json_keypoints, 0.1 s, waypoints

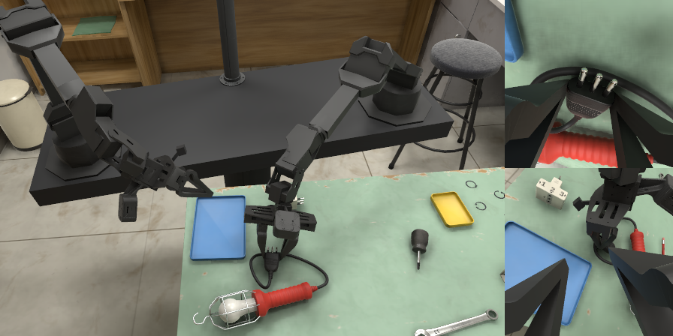R 423 -146 174, 15 72 -68, 77 35 54, 34. L 503 -24 21, 41 -27 -87, 25 95 -18, 33. Camera 933 -122 760, -68 10 -72, 19 98 -4
{"right": {"points": [405.4, -232.9, 255.2, 402.6, -155.8, 159.4, 444.1, -137.1, 188.4]}, "left": {"points": [453.4, 9.2, 125.1, 509.8, 1.7, 16.1, 496.6, -49.1, 25.8]}}

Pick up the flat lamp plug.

{"right": {"points": [411.4, -216.8, 240.4, 408.6, -139.7, 144.6, 450.5, -121.2, 173.6]}, "left": {"points": [461.6, 47.7, 128.7, 500.6, 4.4, 21.0, 480.1, -35.0, 40.3]}}
